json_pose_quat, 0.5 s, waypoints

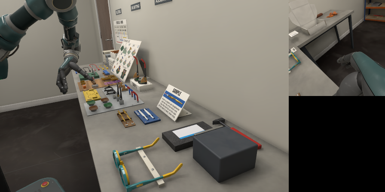R 292 -333 166, 14 -72 -68, -99 -11 -10, 96, tips 15 -12 123, 21 106 124, 4 106 125, -13 107 122, -28 104 102. Base. Camera -34 -1110 382, 62 70 -35, 73 -68 -7
{"arm": {"position": [0.292, -0.333, 0.166], "rotation": [0.234, 0.668, -0.626, 0.328], "gripper": 0.096, "thumb": [0.015, -0.012, 0.123], "index": [0.021, 0.106, 0.124], "middle": [0.004, 0.106, 0.125], "ring": [-0.013, 0.107, 0.122], "little": [-0.028, 0.104, 0.102]}, "base": [0.000, 0.000, 0.000]}

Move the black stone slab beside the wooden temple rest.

{"arm": {"position": [0.292, -0.332, 0.166], "rotation": [0.234, 0.668, -0.626, 0.329]}, "base": [-0.002, -0.051, 0.151]}
